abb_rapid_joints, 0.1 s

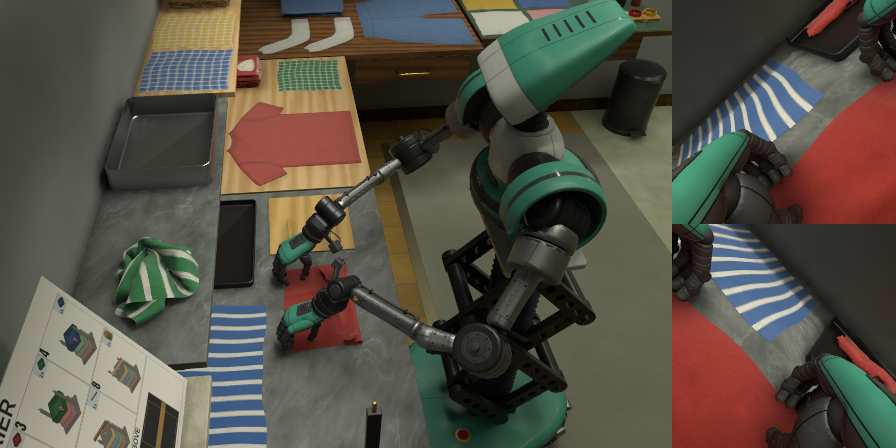R joints 41 24 -54 88 19 -61 38, 565 -53 15, 2 0 -100, 97 24 2, 28, tips 14 25 124, 21 68 125, 4 68 125, -13 67 122, -28 69 109. L joints 44 41 -60 96 27 -58 47, 554 143 18, 1 -1 -100, -99 13 -1, 31, tips 15 -24 124, 21 -69 125, 4 -69 125, -13 -70 122, -28 -72 109. Torso joints 288. Base. Camera 538 1084 1210, -6 -75 -66, -100 8 0
T_ROB_R: MoveAbsJ [40.7,23.7,-53.8,87.7,19.4,-61.4,37.6], vmax, fine, tool0;
T_ROB_R: g_MoveTo 28.3;
T_ROB_R: Set_thumb [14.3,24.8,123.8];
T_ROB_R: Set_index [20.6,67.8,125.0];
T_ROB_R: Set_middle [4.2,68.4,125.2];
T_ROB_R: Set_ring [-12.7,66.9,121.8];
T_ROB_R: Set_little [-27.6,69.0,109.4];
T_ROB_L: MoveAbsJ [44.3,40.6,-60.4,95.6,26.8,-57.7,47.3], vmax, fine, tool0;
T_ROB_L: g_MoveTo 30.9;
T_ROB_L: Set_thumb [14.6,-23.6,124.1];
T_ROB_L: Set_index [21.1,-69.5,125.3];
T_ROB_L: Set_middle [3.7,-69.5,125.1];
T_ROB_L: Set_ring [-12.5,-70.5,121.6];
T_ROB_L: Set_little [-27.7,-72.3,109.4];
Set_torso [288.1];
Set_base [0.0,0.0,0.0];

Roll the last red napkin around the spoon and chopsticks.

T_ROB_R: MoveAbsJ [40.2,24.0,-53.9,87.6,18.9,-60.8,37.9], vmax, fine, tool0;
T_ROB_R: g_MoveTo 9.9;
T_ROB_R: Set_thumb [16.4,39.2,121.0];
T_ROB_R: Set_index [20.7,60.6,123.4];
T_ROB_R: Set_middle [4.2,66.3,124.3];
T_ROB_R: Set_ring [-12.7,63.3,121.8];
T_ROB_R: Set_little [-27.6,66.2,109.3];
T_ROB_L: MoveAbsJ [44.4,40.6,-60.4,95.4,26.8,-57.7,47.2], vmax, fine, tool0;
T_ROB_L: Set_thumb [14.7,-24.2,124.1];
T_ROB_L: Set_index [21.0,-69.0,125.3];
T_ROB_L: Set_middle [3.7,-69.1,125.0];
T_ROB_L: Set_ring [-12.5,-69.7,121.6];
T_ROB_L: Set_little [-27.7,-72.5,109.4];
Set_base [-0.1,0.0,0.0];
